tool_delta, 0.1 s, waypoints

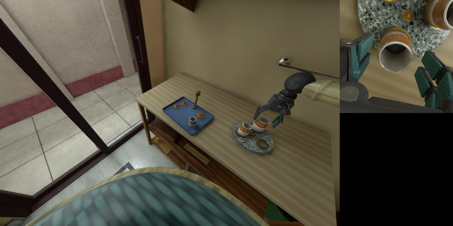R 535 485 415, 0 100 0, -81 0 59, 79. Camera 602, 0 72 69, 100 0 0

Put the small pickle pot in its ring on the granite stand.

R515515459500500500491
